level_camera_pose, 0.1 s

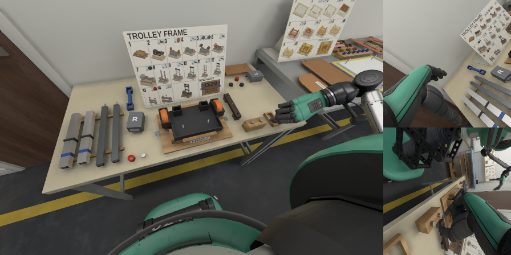R 348 376 307, -35 83 44, -78 0 -62, 16, tips 15 24 124, 16 67 125, 6 43 73, -10 40 66, -21 39 59. L -432 181 203, 4 97 25, -14 26 -96, 96, tips 15 12 123, 21 -106 124, 4 -106 125, -13 -107 122, -28 -104 102. Base. Head -17 47. Camera 1243, 4 83 55, 100 -5 0
R587594327465583544422500438016t500500500i500500500m500500500r500500500l500500500 L392545301504597525486526404096t500500500i500500500m500500500r500500500l500500500 B500500500 E500500

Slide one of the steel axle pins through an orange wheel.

R588594326465582545422501437017t500499500i500502501r500500501
